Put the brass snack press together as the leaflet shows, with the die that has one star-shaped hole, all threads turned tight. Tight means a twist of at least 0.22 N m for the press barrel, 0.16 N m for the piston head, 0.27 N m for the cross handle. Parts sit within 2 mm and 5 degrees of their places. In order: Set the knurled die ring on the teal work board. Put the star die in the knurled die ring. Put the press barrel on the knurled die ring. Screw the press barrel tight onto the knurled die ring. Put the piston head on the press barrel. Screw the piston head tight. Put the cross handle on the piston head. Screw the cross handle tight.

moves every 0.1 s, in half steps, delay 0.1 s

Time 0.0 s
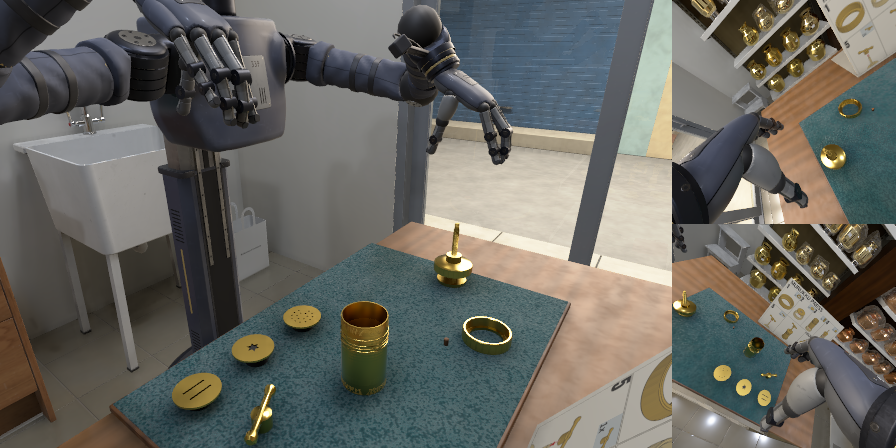C522 R463515381500600500580500440096t515488623i521606624m504606625r487607622l472604602e378512386 L554541433500600500420500560096t515512623i521394624m504394625r487393622l472396602e550522522

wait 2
Ri501500500r500489501l500498501
Ri502500500m501500500r500458494l502476507
Rm502500500r502437467l506446496
Rm502500500r503451448l507440468
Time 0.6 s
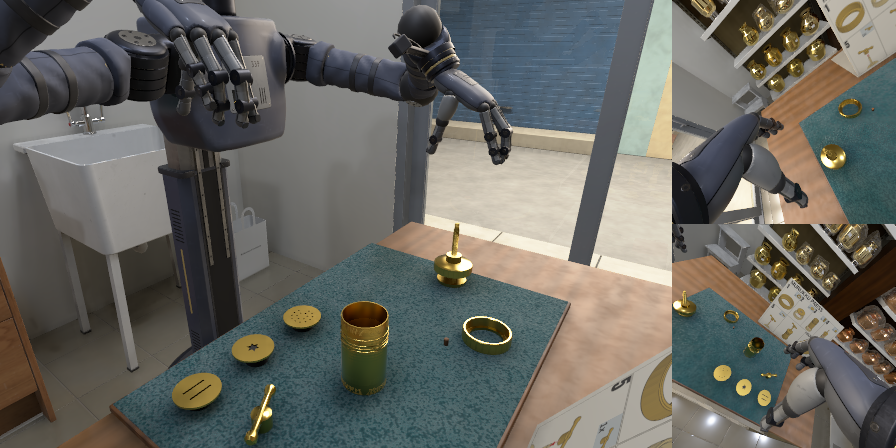C522 R463515381500600500580500440096t515488623i523605624m505606625r488560612l474575609e378512386 L554541433500600500420500560096t515512623i521394624m504394625r487393622l472396602e550522522

Ri501500500r502479458l505464455
Rl501490466
hold
Rr500500498l500502495
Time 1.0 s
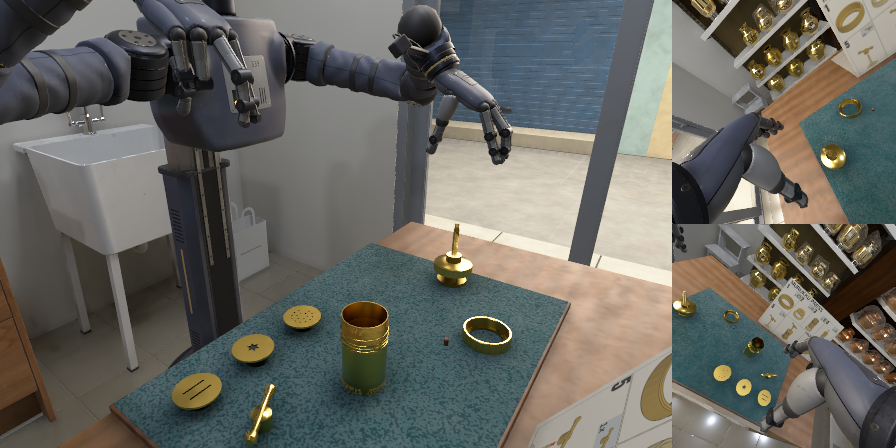C522 R463515381500600500580500440096t515488623i524605624m506606625r490539570l478538563e378512386 L554541433500600500420500560096t515512623i521394624m504394625r487393622l472396602e550522522

Rr500500498l500501497
Rr500500498l501500498 Li501500500r500511501l500502501
Rr500500498 Li502500500m501500500r500542494l502524507
Li502500500m502500500r502563467l506554496
Lr503549448l507560468
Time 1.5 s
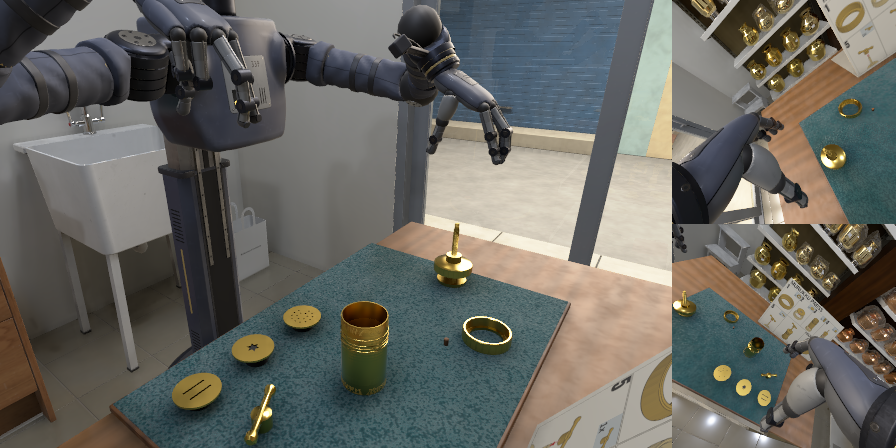C522 R463515381500600500580500440096t515488623i524605624m506606625r490539568l479539560e378512386 L554541433500600500420500560096t515512623i523395624m505394625r487425619l473413608e550522522

Rr500501499 Lr502521458l505536455
Ll501510466
hold
Lr500500498l500498495
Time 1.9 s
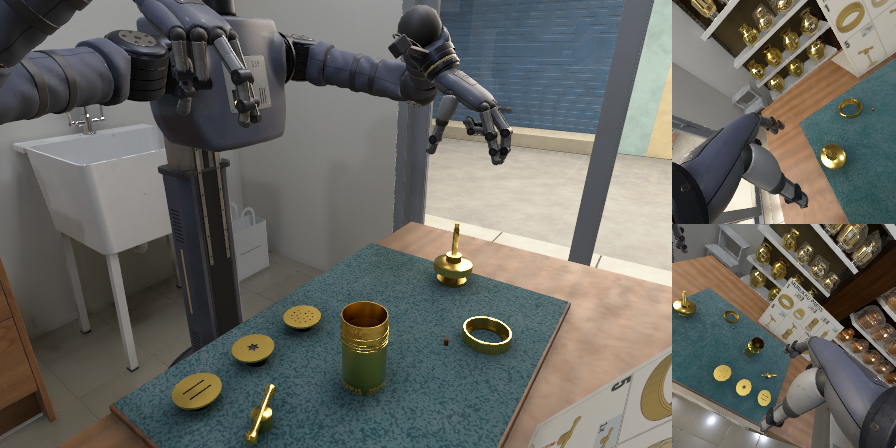C522 R463515381500600500580500440096t515488623i524605624m506606625r490540567l479539560e378512386 L554541433500600500420500560096t515512623i523394624m506394625r490461570l478462564e550522522

Lr500500498l500499497 B501500495
Lr500500498l501500498 B502500481
R498500499 Lr500500498 B504500462
L496500495 B506500447
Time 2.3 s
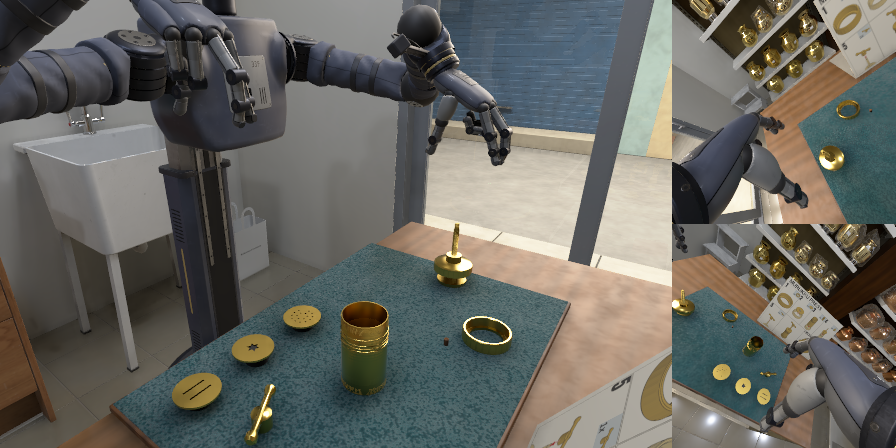C522 R459515380500600500578500437096t515488623i524605624m506606625r490540567l479539560e371512389 L551541429500600500422500563096t515512623i523394624m506394625r490461568l479461560e550522515

B507500439
R496500498 Lr500499499 B508500437
B507500442
B506500453
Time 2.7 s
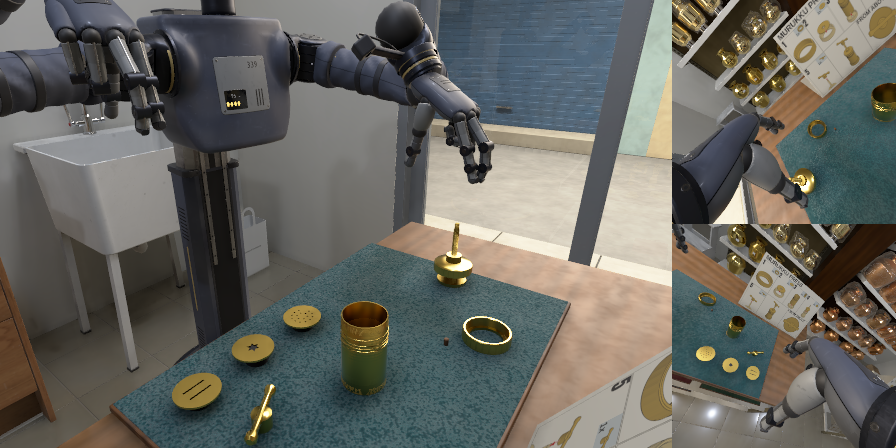C522 R435515374500600500565500424096t515488623i524605624m506606625r490540567l479539560e350512399 L534541405500600500435500576096t515512623i523394624m506394625r490460567l479461560e550522490

B504500469
R502500501 B502500487
R506500501 L505500503
hold
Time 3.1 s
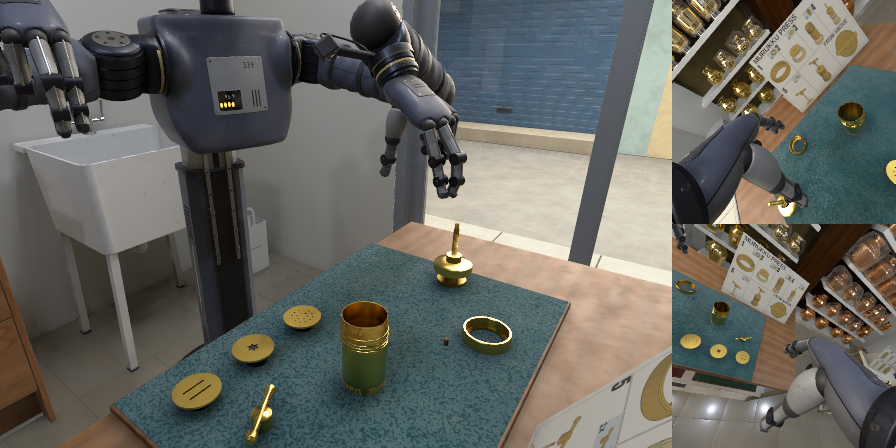C522 R425515373500600500559500419096t515488623i524605624m506606625r490540567l479539560e345512403 L526541396500600500441500581096t515512623i523394624m506394625r490460566l479461560e549522482

hold
hold
hold
hold
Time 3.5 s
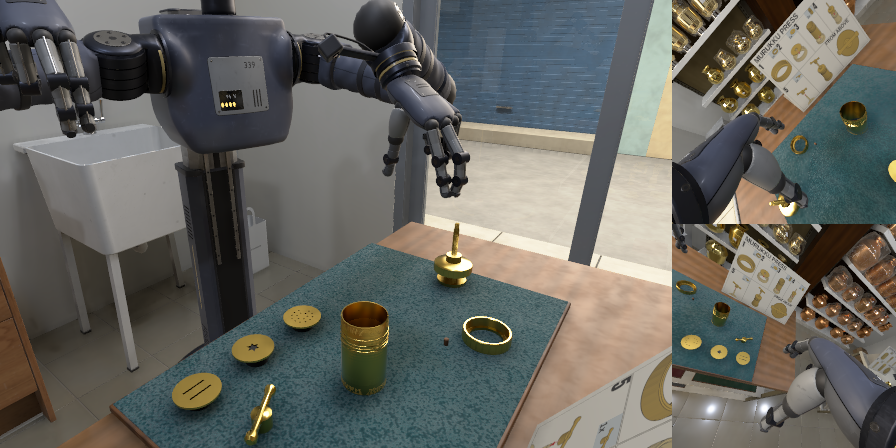C522 R426515373500600500559500420096t515488623i524605624m506606625r490540567l479539560e345512402 L527541397500600500441500580096t515512623i523394624m506394625r490460566l479461560e549522483

hold
R512516502500498500500t500504501i500493501m500496500 L509516496500502500500t500496501i500507501m500504500
R524538501500496500500t500512501i500485501m500488500 L520534488500504500500t500489501i500508501m500511500
R538564500500492500500m500488500 L533554479500508500500t500492501i500507500m500505500
